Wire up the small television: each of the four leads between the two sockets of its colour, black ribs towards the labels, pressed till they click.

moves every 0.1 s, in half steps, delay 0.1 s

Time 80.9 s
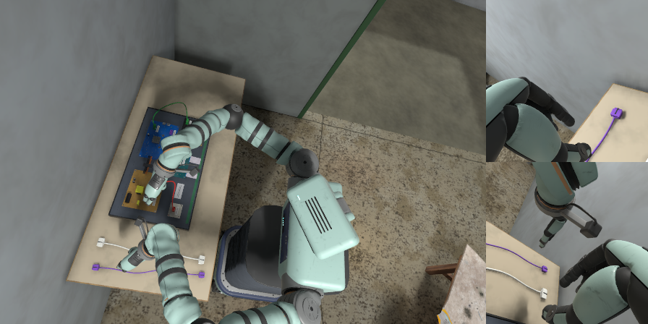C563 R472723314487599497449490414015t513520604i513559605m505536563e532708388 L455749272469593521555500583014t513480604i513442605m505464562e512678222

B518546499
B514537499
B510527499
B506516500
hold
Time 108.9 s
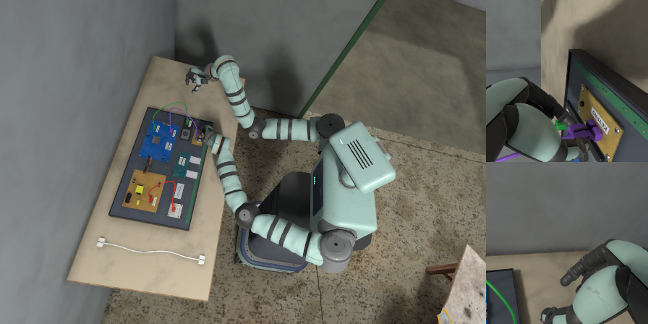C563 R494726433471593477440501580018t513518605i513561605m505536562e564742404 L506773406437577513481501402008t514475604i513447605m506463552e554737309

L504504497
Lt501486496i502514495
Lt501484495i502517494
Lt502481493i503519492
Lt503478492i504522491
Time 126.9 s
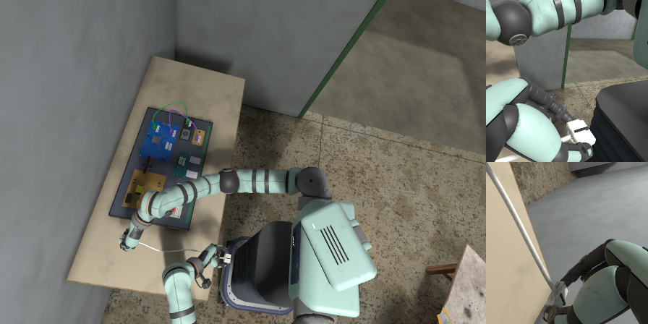C563 R453754289446584508485500401016t512520604i512559605m505538552e538740343 L537754276577563488484500401016t514480604i513441605m506462552e525735191

hold
hold
hold
hold
R507482507498502498500t502514497 L502486502
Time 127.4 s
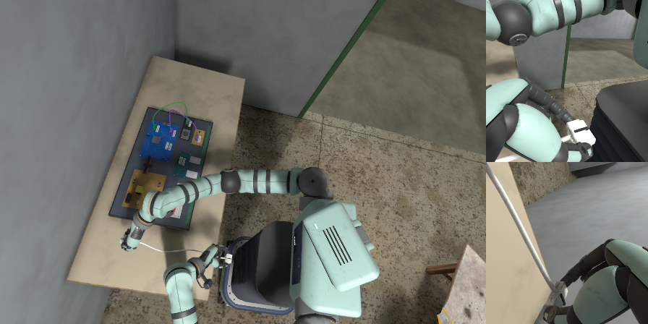C563 R453754289446584508485500401016t512520604i512559605m505538552e538740342 L538754276577563488484500401016t514480604i513441605m506462552e525735191

R507468517495508495500 L498474502499498504500
R507452529490520489500 L493458505498490512500
R508438539483532482500 L489444510495482519500
R511432543476540476500 L488440512492478524500
R512434549475544474500 L488440514490476528500
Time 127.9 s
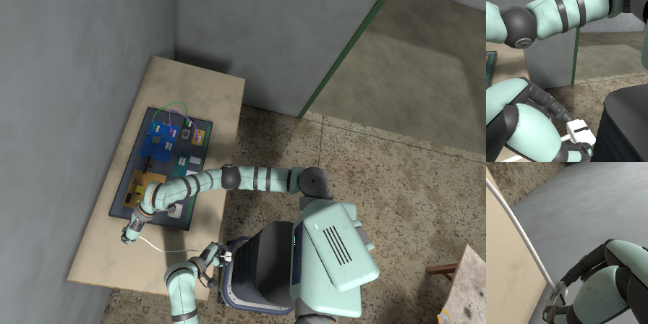C563 R454746293452587509474495403016t512520604i513558605m505538552e537736346 L536748277573567491489498401016t514480604i513441605m506462552e524728190

R513442553475546474500 L487442518490474528500
R513450557475548474500 L487446520490474528500
R514456561475548474500 L484450527486476529500
R514462563476548476500 L483452531484476529500t500486497
R517470566478550475500 L480454538484476529500
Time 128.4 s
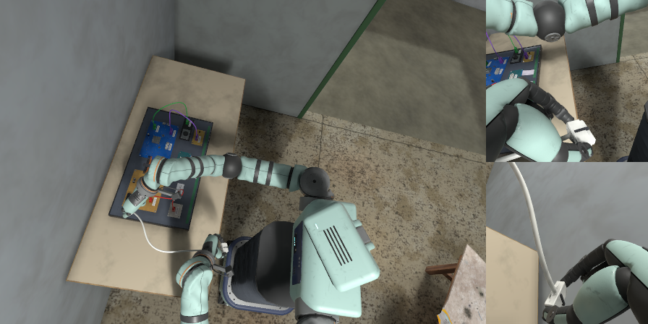C563 R458730309481598500430486430016t512520604i513558605m505538552e537729354 L530732282552585498518487402016t514480604i513441605m506462552e521710190

R517478570480550477500 L476460542484476529500
R518482572480552479500 L471468549482478529500t500485496i502514496
R518486572481554481500 L468474554480480529500t501482494i502517495
R518492576481554483500 L465480558476482528500t501479493i502520494
R518494576484554486500 L463486563474486528500t502476492i503522492
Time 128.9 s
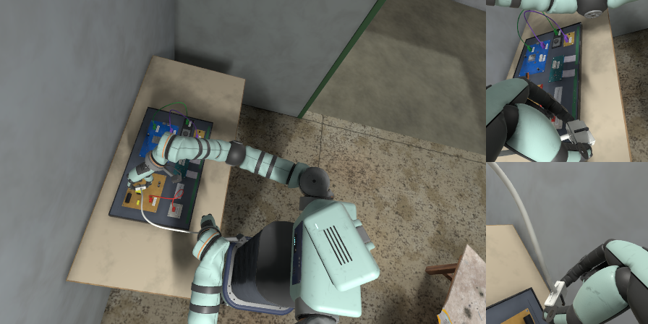C563 R463725328498599485404494474016t512520604i513558605m505538552e540726366 L522723295528596492542480412016t513480604i513441605m506462552e520690205

R519492578486556490500e522504537 L460490565474490528500t502474491i504525491
R519494578487558494500 L456494566474496528500t502472489i505528489
R519494578488558500500t501516496i502485496 L453498562474504528500
R521494578488558504500t501515497i502486497 L450500557476512528500
R521496578489558508500 L453504546480520528500
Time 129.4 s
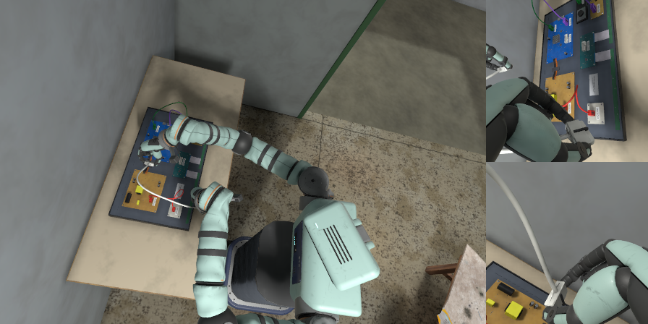C563 R467724350493596472404501528016t512520604i512558605m505538552e548727378 L508720312504595469554472421015t513479604i513441605m506462552e523679233

R520496576490556512500t501516496i502484496 L455508536486528525500
R520498576490556516500 L460510527493534521500
R520504574491554520500e537528528 L463512522497536521500
R522516571492552526500e542540524 L467510520501536520500
R521532569492552528500t502519494i503481494 L470510517507538517500
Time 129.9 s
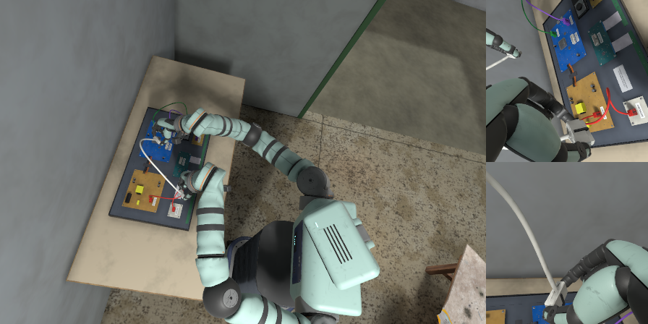C563 R471724372465590473432496573016t512520605i512559606m505538552e558731389 L495722322475589461539473412015t513479604i513441605m506462552e525685246

R520552562491552530500t502521493i504478493 L474510516511538517500
R518572548491550530500t502524492i504476491 L474510516511536518500
R516588534491548532500t503527490i505473489 L473512519513534518500t504475491i503525491
R514602522489548534500t503529489i505471488 L473516521517532516500t503478492i502522492
R510608515489544532500 L475524520519532515500t504476491i503524491
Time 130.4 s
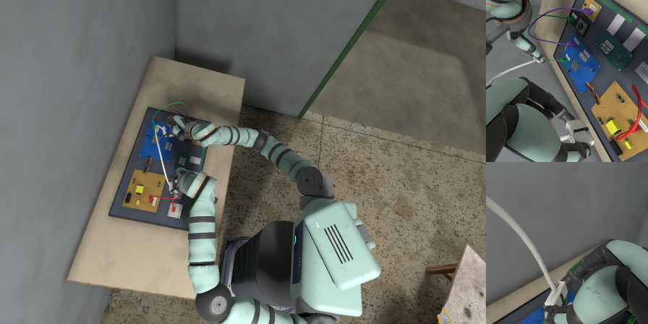C563 R475741389432573490476491597015t512521604i512558605m505538552e572748392 L486725329450585482510485402015t513479604i513441605m506462552e521695243

R508608509493540530500e524582448 L479530518517530516500t503473490i504527490
R507594505495532521500e516576437 L486534512514522514500t503472489i505528489
R505574503496522515500e511562440 L493534507512516510500
R504548501497512509500t503527490i504474490e507538456 L498524502507510505500t503475491i501525490
R504528499t503524492i504476492e504520475 L500516500t502483495i501517495
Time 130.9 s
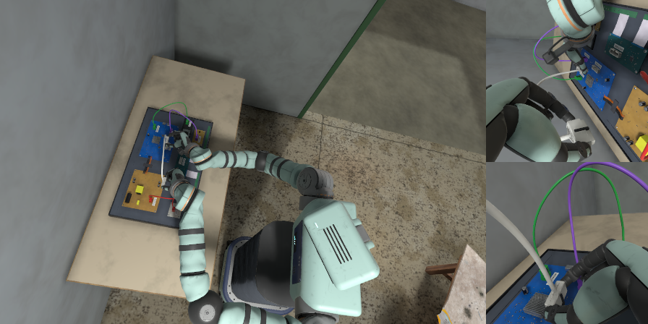C563 R476768393417554510511498599015t512521604i513558605m505538552e580769378 L480734335438578507487499401015t513479604i513441605m506462552e518708238

R502510500500502502500t502517495i502483495 L502506500t501487497i502512497
Rt502514496i501486496
Lt501487497
hold
hold
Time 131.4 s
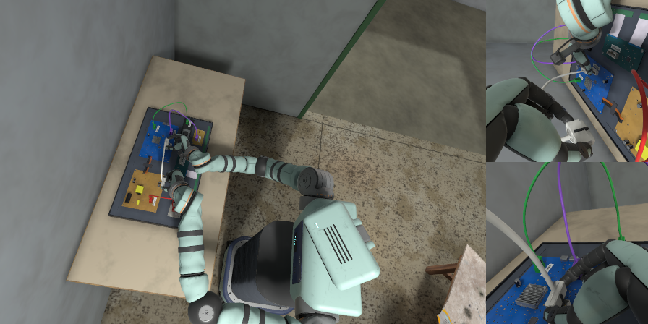C563 R476772393416553512513498599016t512520604i513559605m505538552e581772375 L480737335438578509485500401016t514480604i512441605m506462552e518710238

hold
R501496496 L503496495
L503496493
hold
hold
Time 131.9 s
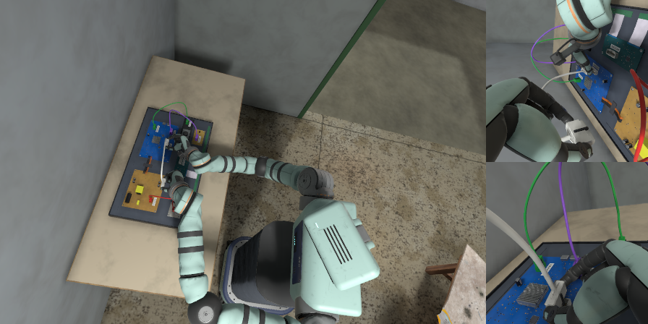C563 R476772393416553512513498599015t512520604i513559605m505538552e580772375 L480737335438578509485500401016t514480604i512441605m506462552e518710238

hold
R502498498497506496500
R499502496493510493500e479508469
R499504496
R501504496e493506483
R502504498
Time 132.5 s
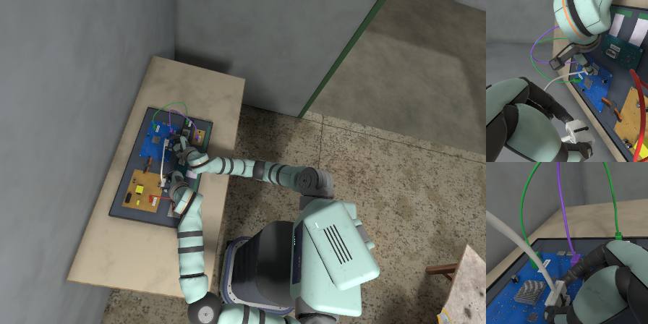C563 R476773393418556514517501598015t512520604i513559605m505538552e578773371 L480737335438578509485500401016t514480604i512441605m506462552e518710238

R502504500t503514497 Lt500487497
Rt503516496i501485496
Rt502519495i502482495
Rt501522493i502479493
Rt501525492i503477492
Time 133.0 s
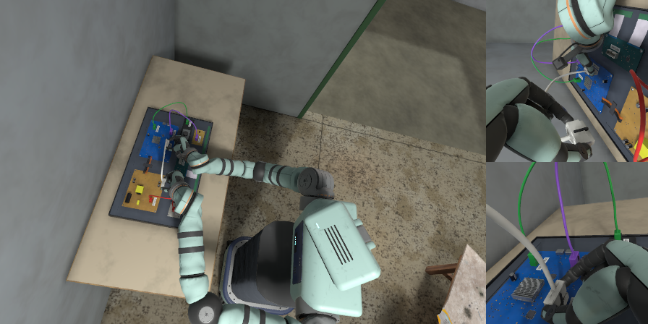C563 R476774393418556514517501598016t514520604i513558605m505538552e578774369 L480737335438578509485500401016t513480604i512441605m506462552e518710238

R500498498499500496500t502527490i504474490
R500496498497500484500t501525491i504476491
R500496498495498470500t501523492i504477492
R498496498494496462500t499519494i503481494
R498494498494496461500
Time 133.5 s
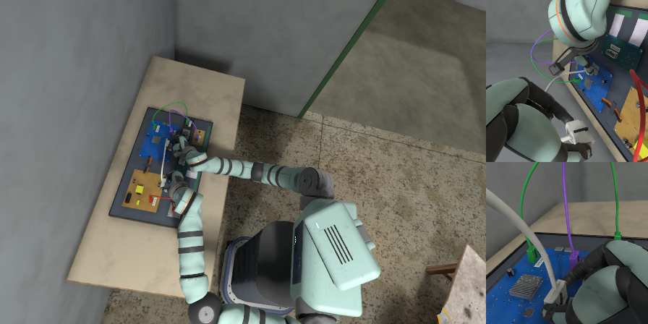C563 R476774393425565512517501599015t515521604i512558605m505538552e575773368 L480737335438578509485500401016t513480604i512441605m506462552e518710238

R498494498494496461500t499520494
R498496498494494461500t499519494e452468490
R500496498496496460500
R500496498496496462500
R502498498496498476500t497518495
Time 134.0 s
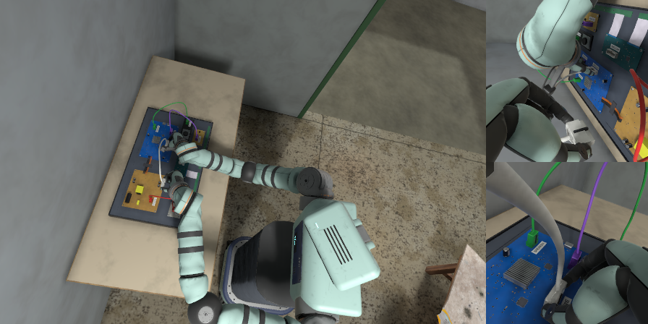C563 R476774393453588506513501599015t515521604i512558605m505538552e562766364 L480737335438578509485500401016t513480604i512441605m506462552e518710238

R504498497
R506498497500500498500
hold
hold
R504504497506496499500t497521493i504479493
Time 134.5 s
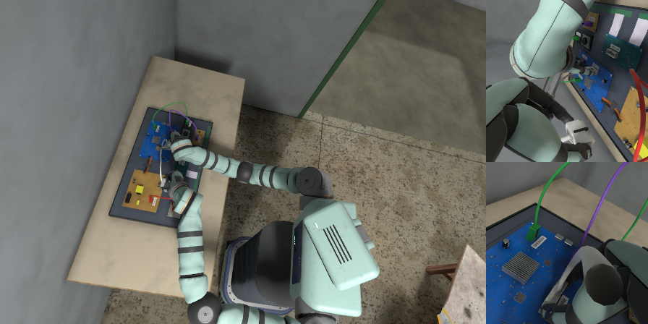C563 R476774393462593504512501599015t515520604i512558605m505538552e559763362 L480737335438578509485500401016t513480604i512441605m506462552e518710238

R501512496510490498500t497526491i504474491
R502516498510488496500t497527490i504473490
R502520498510490496500
R502520498506494497500
hold
